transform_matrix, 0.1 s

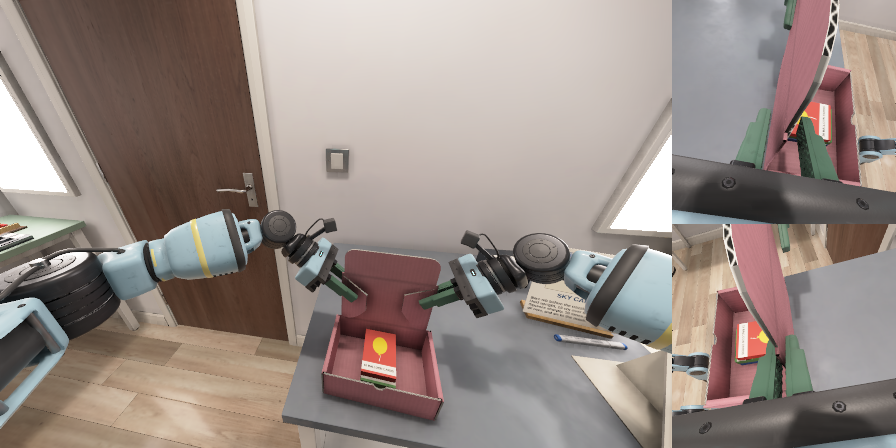R 576 -96 166, -2 79 -62, 100 3 1, 6. L 575 58 167, -2 -79 -62, -100 4 -1, 28. Base. Camera 208 18 527, 86 18 -47, 20 -98 0
right matrix: -0.025 0.999 -0.020 0.576 0.618 0.031 0.786 -0.096 0.786 0.007 -0.618 0.166; gripper: 0.006
left matrix: -0.027 -0.999 -0.024 0.575 -0.618 0.035 -0.785 0.058 0.786 -0.006 -0.619 0.167; gripper: 0.028
base: 0.000 0.000 0.000

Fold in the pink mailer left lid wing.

right matrix: -0.024 0.999 -0.021 0.576 0.618 0.031 0.785 -0.096 0.785 0.006 -0.619 0.165; gripper: 0.000
left matrix: -0.025 -0.999 -0.023 0.575 -0.618 0.034 -0.785 0.058 0.786 -0.005 -0.619 0.166; gripper: 0.039
